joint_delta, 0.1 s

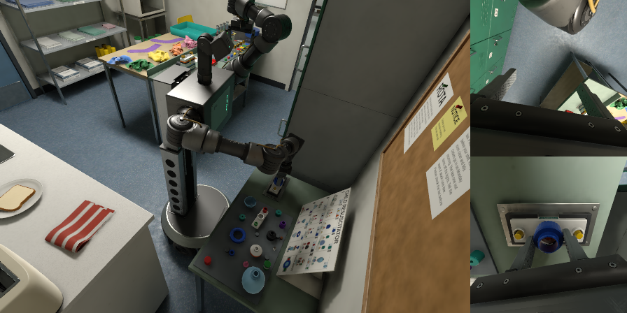R joints 79 -8 -100 69 -78 -7 162, 498 43 802, 1 0 -100, -9 100 0, 50. L joints 140 -11 16 127 83 81 -162, 75 380 1361, -6 14 -99, -99 -12 4, 110. Torso joints 729. Base. Camera 484 -893 1807, -19 69 -69, 93 35 9

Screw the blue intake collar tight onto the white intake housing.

R500500500499500500499515 L500500500500500500501500 B500500500
